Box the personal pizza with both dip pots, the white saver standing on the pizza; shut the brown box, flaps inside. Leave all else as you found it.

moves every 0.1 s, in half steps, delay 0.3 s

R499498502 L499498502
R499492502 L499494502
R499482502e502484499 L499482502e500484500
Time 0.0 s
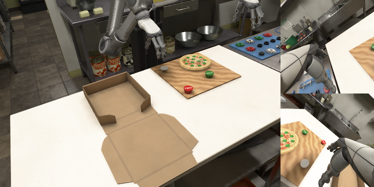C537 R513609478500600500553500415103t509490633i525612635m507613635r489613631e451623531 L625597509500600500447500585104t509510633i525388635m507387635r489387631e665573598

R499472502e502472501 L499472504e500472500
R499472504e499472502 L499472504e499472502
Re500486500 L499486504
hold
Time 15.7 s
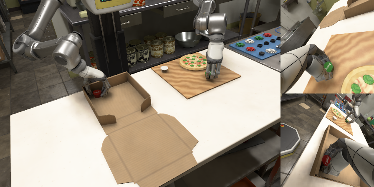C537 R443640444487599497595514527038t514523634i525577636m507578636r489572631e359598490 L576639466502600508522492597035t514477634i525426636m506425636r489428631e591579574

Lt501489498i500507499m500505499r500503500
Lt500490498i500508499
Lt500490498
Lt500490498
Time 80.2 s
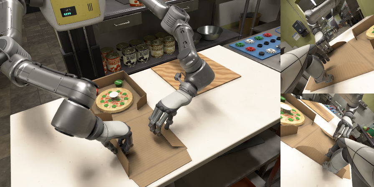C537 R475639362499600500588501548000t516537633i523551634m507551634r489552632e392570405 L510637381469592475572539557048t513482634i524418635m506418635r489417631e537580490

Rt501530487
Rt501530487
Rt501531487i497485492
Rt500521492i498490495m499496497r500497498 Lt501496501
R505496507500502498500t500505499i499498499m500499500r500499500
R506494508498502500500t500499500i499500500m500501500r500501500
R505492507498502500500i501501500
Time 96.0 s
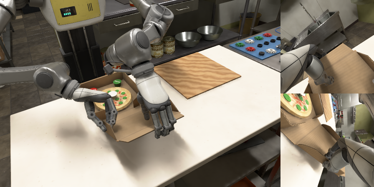C537 R468621371532575442589498546000t516538633i524550634m504552634r489552632e346583410 L504612360500600500452500588061t512488634i525410635m506410635r489410631e517572468

Rt497531486m499492495 L499496506498500500500
Rt497531486 L498494510491500496500
R502500502500500500500t497531487m497493496 L495494513484500490500
R502500500t497531487i496484492r500495497 L494494519472500486500
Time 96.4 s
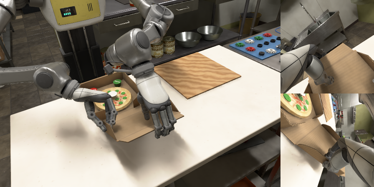C537 R468621371532575441589498546000t516538633i524550634m508551634r489552632e346583410 L504612360500600500452500588061t512488634i525410635m506410635r489410631e517572469

R502500498502500500500t497531486 L491490523465500482500i500502500
R502502498504500501500t497531486m500490494 L488492524462500479500
R503504497503500503500t497531486r500496498 L489494522464500480500i500505501e514540536
R506508491509500506500t497532486m501490494 L491508512471502485500e506532526
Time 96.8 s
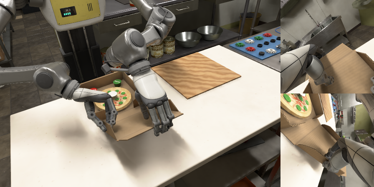C537 R468621371532575442589498546000t516537634i524550634m505552634r489552632e347582410 L503610362508599485453517586063t512488634i525407635m506410635r489410631e521579475

R509512486516500510500t497532486m502489493r500498499 L498520502478502489500i500507501
R513516480524500512500t497532486m502490494 L504532491487500493500i500508500
R513520478528500514500t497532486m500492495 L507542487i500508500
R513522478529502515500t497532486 L507544485500502500500
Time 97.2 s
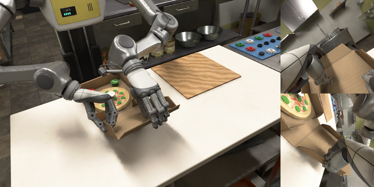C537 R468623370529579446589499546000t516537634i524549634m505551634r489551631e350578407 L502610364520591463456542580064t512488634i525406636m506410635r489410631e523586481

R513524480529502517500t497532486m501491495 L507544487503502503500
R512526482529500517500t497532486 L507546487507500504500i501504499
R512528482531500517500t497532485m500492495 L507546489509500506500e481496483
R510530484531502517500t497532486m499493496 L504546491511500507500i501502499
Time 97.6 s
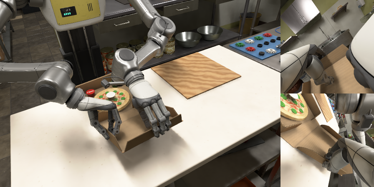C537 R471628366519592465589499546000t516537634i524549634m506551634r489551631e359571403 L504620360521590462457544579061t512488634i524412636m506410635r489410631e520589481

R509530488529502515500t497532486r500498499 L503544497513502507500i500501500
R508530492528500514500t497532486 L500542502515502507500i500501500
R508530493526500514500t497532486m500492496 L496536507513500507500i500501500
R505524497520500511500t497532485m500491495r500499499 L493522515509500506500
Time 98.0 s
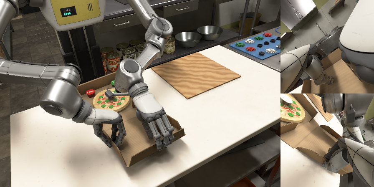C537 R472634363509598483589500546000t516537634i524549634m506551634r489552631e374569401 L505630358517593468455536582061t512488634i525412635m506410635r489410631e516589478

R502516500513502507500t497532486 L487506522505500503500i500502500
Rt497532486m500492496 L487496524
Rt497532485m500492495r500499500 L487492522
Rt497532486m500492496r499500500 Lm500502500
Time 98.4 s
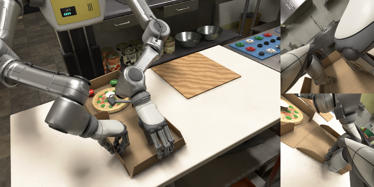C537 R473639362501600499589499546000t516537634i524549634m506551634r489552630e387568403 L504637360513596477453527584062t512488634i525410635m506409635r489409631e515590478

Rt497532486m499494497 L495496505i500505500
Rt497532485m500491495r500499500 Lm500503499r500501501
Rt496532485m499493496 Li499506500m501504499
Rt496532486 Lr500502500
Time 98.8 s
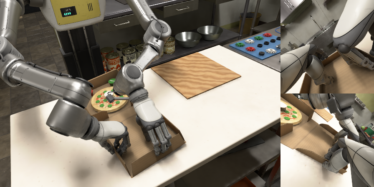C537 R473639362501600500589500546000t516537634i524549634m506551634r489553630e387568403 L503637363513597477453526584063t512488634i525409635m506408636r489409631e516591480

Rt496532486r500499500 L494494507r500501500
Rt496532486 L492494510m500504499
Rt496532486 L488490516i500506499
Rt496532486 L490484516
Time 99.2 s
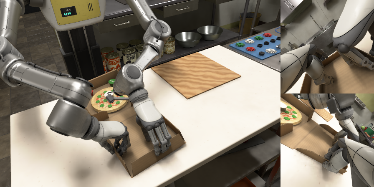C537 R473639362500600500589500546000t516537634i524549634m507551634r489553630e387568403 L503637363513597477453526584062t512488634i525409636m507409635r489410632e516591480

Rt496532486 L493468511502500502500e512486494
Rt496532486 L503454505503496505500i500505500e515476489
R497504503500500500500t496532486 L521446505503496513500i500500501m500501500
R497500503498502500500t496532486 L544448512499496522500i500496501m500498501
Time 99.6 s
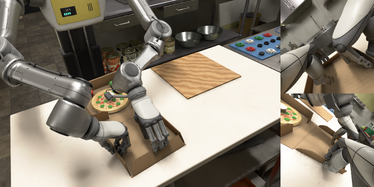C537 R473639362500600500589500545000t516537634i524549634m507551634r489553630e387568403 L501635365513596477453526584060t512488634i525412635m507412635r489410632e518591481

R497496503496504499500t496532486 L573460531490500535500
R495492505493504496500t496532485 L596474548482504543500i500497500
R497488505493504494500t496532485 L608480557477506548500e588510604
R496484507493504494500t496532485 L606484557477506550500e577502603
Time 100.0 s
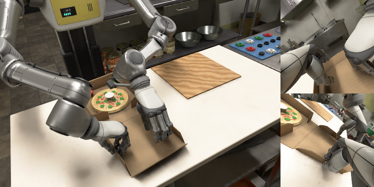C537 R473639362501600498589500545000t516537634i524550634m507551634r489553631e385569403 L506625367502597477449520583060t512488634i525413636m507412635r489410632e527588486

R496484507489504493500t496532486 L597490550476506552500e562496592
R492482508484502490500t496532486 L583498541476506552500
R489474514474500486500t496532486 L558512525478506554500
R485468519469500481500t496532486m499492496 L533524509480504553500
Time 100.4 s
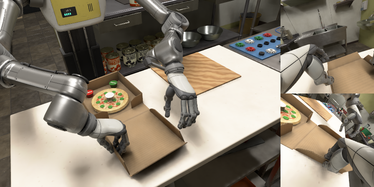C537 R472637362504600493590499543000t516537633i524549634m507552634r489554631e377569402 L526621377468587464446515583061t512488634i525411636m507411635r489410632e543589507

R485468521468500479500t496532486r500497499e425504504 L518530500480502551500e507488495
R487468522468498479500t496532486 L513532497483502547500e487506483
R487468522464498480500t496532486 L511534496483502547500e456542470
R487468522462498477500t496532486 L505536495482504551500e427562453
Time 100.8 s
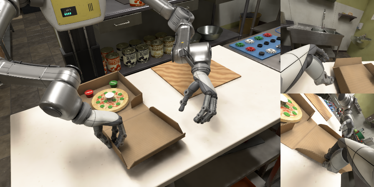C537 R471632364515595474590498543000t516537634i524549634m507552634r489554631e362570402 L536623380437562454445507583061t512488634i525411636m507411635r489410632e548587514

R487470520466498480500t496532486 L494534492483504549500
R490476516471498483500t496532486 L479526485485504540500
R492484508480498487500t496532486r500496499 L459518474490502525500
R495492505t496532486 L440508466495502511500
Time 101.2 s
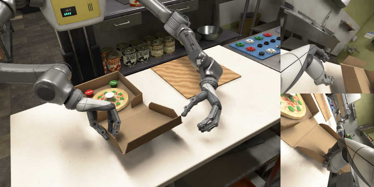C537 R469624368530581449589495545000t516537633i524550634m507552634r489554631e349575406 L538630379418526449446497584061t512488634i525411636m507411635r489410632e536597507

R500496502498500500500t496532486 L433500462
R502500498502500502500t496532486r501495498 L433498462
R506506493509500506500t496532486 L449500472
R509512486518500510500t496532485 L469498485
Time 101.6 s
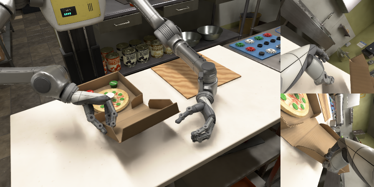C537 R468621369535575443588494547000t516537634i524550634m507552634r488553632e346579409 L529632373415513449448495585061t512488634i525411636m507411635r489410632e527599498

R510512484522500513500t496532485 L485498495
R509508486518500512500t497532486r500496498
R506504493511500507500t497532486
Rt497532486
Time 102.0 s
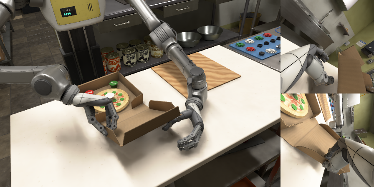C537 R469624367530581451589495546000t516537633i524550634m507552634r489553632e351572404 L520633367415514449448495585061t512488634i525411636m507411635r489410632e523600495

Rt497532486
Rt497532485
Rt497532485m498492495
Rt497532485
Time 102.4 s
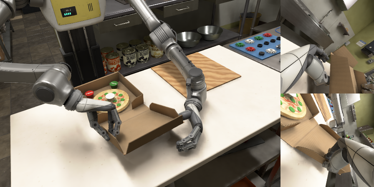C537 R470625365527586456589496546000t516537634i524549634m507552634r489553632e354570403 L520633367415514449448495585061t512488634i525411636m507411635r489410632e523600495

Rt497522492i497490495m499494497r500498499
Rt499505499i499498499m501498499r500499500
Rt500499500i500501500m502500500r500501500
Rm501501500
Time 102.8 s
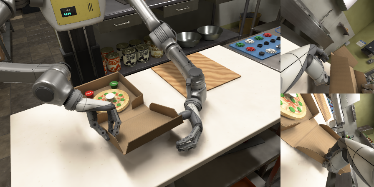C537 R470625365527586456589496546000t516537634i524550634m505552634r489553632e354570403 L520633367415514449448495585061t512488634i525411636m507411635r489410632e523600495

Ri501501500m501501500r500501500
Rt500500499i500501500m500502500r500502500
Rt500497500i500504500m500504500r500504500
Rt499494500i501513501m500510500r500508500
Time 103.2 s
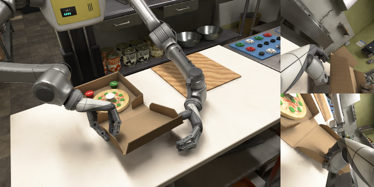C537 R470625365527586456589496546001t516534634i524551634m507553635r489554632e354570403 L520633367415514449448495585061t512488634i525411636m507411635r489410632e523600495

Rt499494500i501515501m500513500r500508499
Rt499497500r500509499
Rt500501501m499506501r500507500
Rt500503501
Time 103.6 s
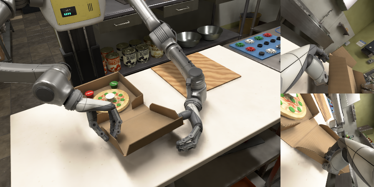C537 R470625365527586456589495546012t515531634i525559635m507559634r489559632e354570403 L520633367415514449448495585061t512488634i525411636m507411635r489410632e523600495

Rt501503500
Rt501503500
Rt500503500
hold
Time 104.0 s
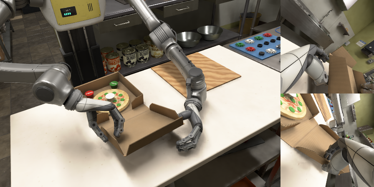C537 R470625365527586456589496546021t515530635i525567635m507568635r489567631e354570403 L520633367415514449448495585061t512488634i525411636m507411635r489410632e523600495

hold
R496486507
R493472513
R487452522502500500500
R477440532506500501500
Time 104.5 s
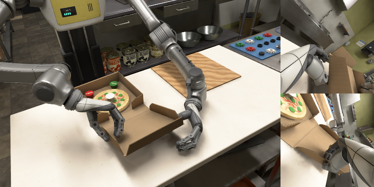C537 R470625365527586456589496546017t516533635i525567635m506568635r489568631e353570403 L520633367415514449448495585061t512488634i525411636m507411635r489410632e523600495

R457446546515498499500 Lt500499501
R438462558525496497500
R413484569540494497500
R399500576548492494500
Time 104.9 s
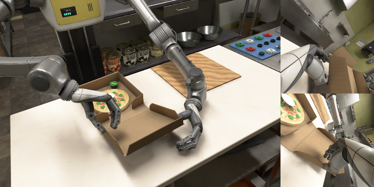C537 R467615370527587458589495546018t516533635i525567635m506568635r489568631e346564402 L520633367415514449448495585061t512488634i525411636m507411635r489410632e523600495

R392508580552492495500
R391510582553492493500
R394516587550492489500 Lt500500499
R398526590543494483500
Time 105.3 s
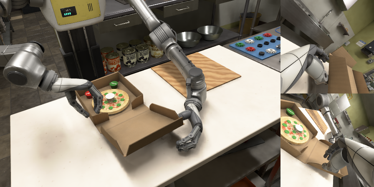C537 R446614388531594489586477545017t516533635i525567635m506568635r489568631e327559408 L519633367415514449448495585060t512487635i525411636m507411635r489410632e523600495

R401536593534498475500 Lt500501499
R403544595525502469500e412546593
R404548599520504464500e417552606
R408550598518506463500e426564619
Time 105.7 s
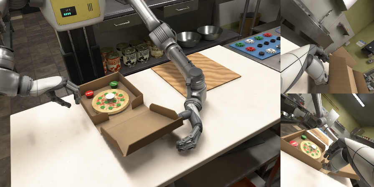C537 R425618407543589518580454538017t516533635i525567635m506568635r489568631e308564422 L519633367415514449448495585060t512487634i525411636m507411635r489410632e523600494

R420550601514504466500e441586636 Lt500501500
R431546606508504473500e454586643
R447540607500502480500e464556623
R463536602493500486500e471526594 Lt500501500
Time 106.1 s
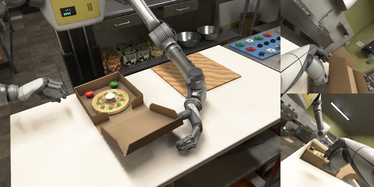C537 R409626424562574525568433530017t516533635i525567635m506568635r489568631e292576447 L519633367415514449448495585061t512488634i525411636m507411635r489410632e523600494

R479524577492500492500e481508559
R488516553495500497500
R494506527
R498502510498498500500 Lt500501500
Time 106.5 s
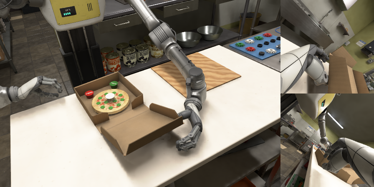C537 R399634445572566523559425530017t516533635i525567635m506568635r489568631e285583468 L519633367415514449448495585061t512488634i525411636m507411635r489410632e523600494

hold
R502498502500500500500
R503498507t501503500i500499500m500498500r500498500
R510500519498500500500t501506500i500496500m500495500r500495500
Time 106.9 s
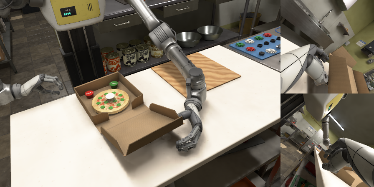C537 R398635449573565522558425532017t516533635i525567635m506568635r489568631e284583470 L519633367415514449448495585061t512488634i525411636m507411635r489410632e523600494

R521504533495500497500t501506500m500495500
R542506550493500496500t501506500i500496500m500495500r500495500
R562504561493500496500t501505500i500495500m500495500r500495500e520532502
R583502561493500496500t501505500m500495500r500495500e529540490
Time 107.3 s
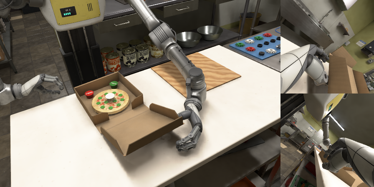C537 R400636452573565521558425533011t516537635i525565635m506565635r489565631e284585472 L519633367415514449448495585061t512488634i525411636m507411635r489410632e523600494

R592502557493500496500t501505500i500495500m500495500r500495500e537546480 Lt500500501
R596502554491500496500i500495500m500495500r500496500e545550473
R596500554491500496500t500501500i500498500m500499500e553550467
R595500554493500496500t501511496i499494498m500496498e558548460
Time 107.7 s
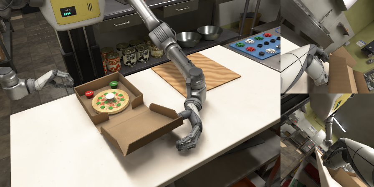C537 R414637463575564518555425536000t517543635i525560635m506559636r489559631e290593471 L519633367415514449448495585061t512488634i525411636m507411635r489410632e523600494

R591500549495500497500t502519493i498490496m500494497e564546453
R582500535495500497500t505536481i496481490m499489494e562538452
R568498517497500497500t503529486i496484493m499492496e557528455 L499496504
R551498503t503515493i498490496m499496498 L497492505502500500500t500500499
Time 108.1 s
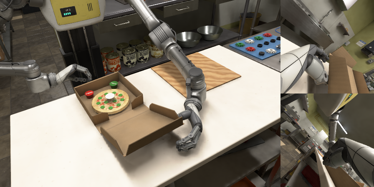C537 R434638474577563515553425540000t518547634i525557635m507555635r489556631e301603464 L519633367415514449448495585062t512489635i525411636m507411635r489410632e523600494

R536500494t501507496i500492497m500501500 L496486509503500503500e518496512
R520498494t500497500i500497499m501503502 L493478513509500506500t500500499
R509498496 L488472518513500507500
R503498497 L485468521513500507500
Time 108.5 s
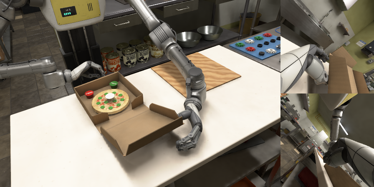C537 R447638476577562514552425542000t519551633i526559636m506551633r489556631e311607456 L519632367415514449448494585061t512488634i525411636m507411635r489410632e524600496

R503500497t500500499i500498499m500502501 L485466521512500509500
R503500497 L485466521517502508500
L482466525523502509500
L478466532531504509500
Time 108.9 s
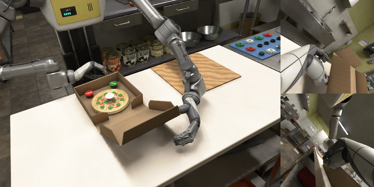C537 R449637475577562514552425542000t518548633i526558636m506552634r489556631e312608455 L517626371414514450449483584061t512488634i525411636m507411635r489410632e534597503

R500498500 L477466538537506510500
R500498500 L474466541541506509500e558396499
R500500498 L472470543543508508500e540414495
R503500497 L472474545543510508500e528428496
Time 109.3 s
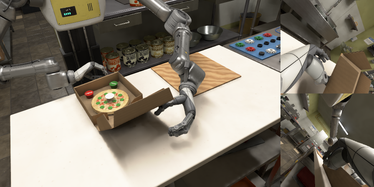C537 R449638474577562514552425542000t518547632i526558635m506552634r489556631e313608455 L513620377412518456453463580060t512487634i525411636m507411635r489410632e548580506

R503498497i499498500 L469478546543512508500e516446491
R503498495 L469480546542514505500
R503498495 L469484546540516505500t500502501
R506498493m500503501 L467492548534516505500
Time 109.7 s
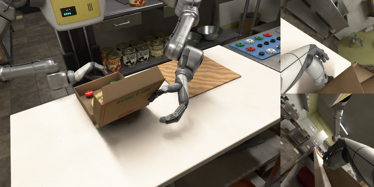C537 R450638474577562514552425542000t518547632i526558635m506552634r489556632e313608455 L508616385409524466459440569060t512487634i525411636m507411635r489410632e555564506

R506498493 L467502548530514505500t500503501
R506498493 L469510546526512504500
R503500495 L472514543521512505500t499504500
R503500497 L475518539515508505500
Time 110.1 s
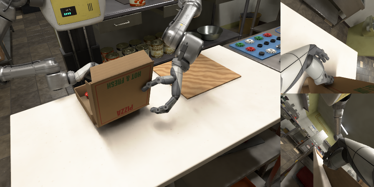C537 R451638472577562514552425542000t518547632i525558636m506553634r489556631e314608454 L500614397405527483468421552059t512486635i525411636m507411635r489410632e557558505

L478524536511504505500t500503499
Rm500500501 L480526534507502504500
Ri499498499 L480526533
Rr499500500 L476524534t500499500
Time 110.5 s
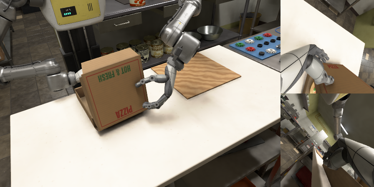C537 R451638471577562514552425542000t518547633i525558636m506554635r489556632e315608453 L496617404404525491473414544062t512489635i525411636m507411635r489410632e557559505

Rr499500500 L474524535498502498500r498497500e505502513
Rm500500499 L474524535497502497500r497496501
L476526534495502495500t500497500r496495501
L477528530t500497501
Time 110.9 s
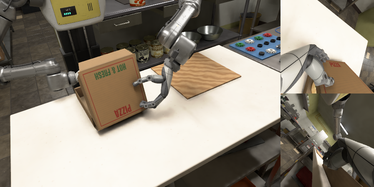C537 R451637472577562515552425542000t518546633i525558636m506554635r490555631e314608454 L494620408404525491474414543064t512491634i525411636m507411635r492413631e558559508

Ri500498499 Lr495496501
R500498502500500500500 L500500500500500500500
L500500500r494496501
Rt500502500 Lt500499500
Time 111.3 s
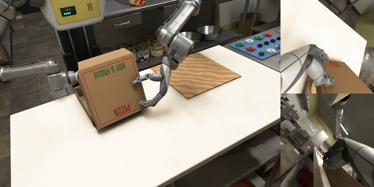C537 R450638473577562515552425542000t518546633i525558636m506554634r490555631e314608454 L493619409404525489473414544062t512489633i525411636m507411635r492411631e559558509

Lr494499500
Lt500501500
hold
R502500498 Lt499504500i500497500m500496500r495497500
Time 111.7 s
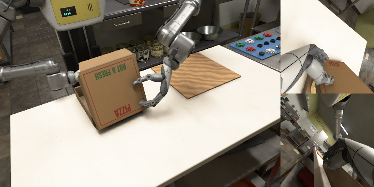C537 R450637473577562515552425542000t518546633i525558635m506554634r489555631e313608455 L494619409404525489473414544060t512487634i525411636m507411635r489408632e559558509

L497506505t499509500i500493500m500493500r495493500
Ri499497499 Lt498514499i500490500m500490500r495488500
L499508504t497518498i500489500m500489500r496485499
L499508504t497523497i500489500m500489500r496484499
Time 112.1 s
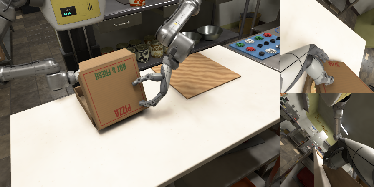C537 R450637473577562515551425542000t518547633i525558635m506554634r489555631e314608455 L494618408404525489473415545062t512488634i525409636m507409635r488408631e559558509

L497506503t496525496i500490500m500489500r496485498
L495506503t496527493i500490499m500489499r497482497
L495506503t497526491i500491497m500491498r498483496
L496506501t498518492r505494499
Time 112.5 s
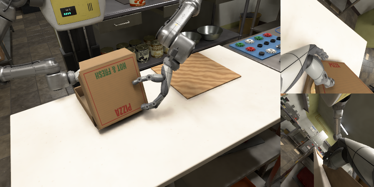C537 R450637474577562515551425542000t518547633i525558635m506554634r489555631e313608455 L494619408404525489473414544088t510500634i525395636m507395636r484391631e558559509

L498506500t499509496i500498499r507505501
L500504500t500501500r506509502
L500502500t500498501i500496498
Lt500498501
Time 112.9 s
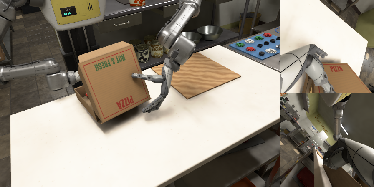C537 R450638473577562515552425542000t518547633i525558635m506554634r489555631e314608455 L494621408404524490474414543104t507527626i525388635m507385634r484375628e558560508

Lt500497501
Lt501494502
Lt501493502
Lt501493501
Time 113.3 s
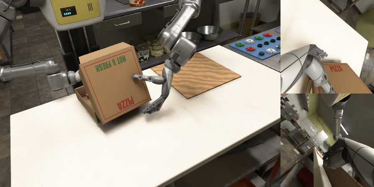C537 R450638473577562515552425542000t518547633i525558635m506554634r489555631e314608455 L495621407403524490474413543104t507524628i524389635m507385634r488383629e558560508

Lt501495501
Lt501496501
hold
hold
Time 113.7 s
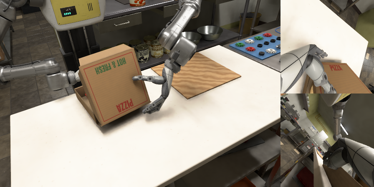C537 R450637473577562515552425542000t518547633i525558635m506554634r489555631e314608455 L495621407403524490474413543104t508513630i524389635m507385634r488383629e558560508

hold
Lt500502500
Lt499503500
Lt499504500
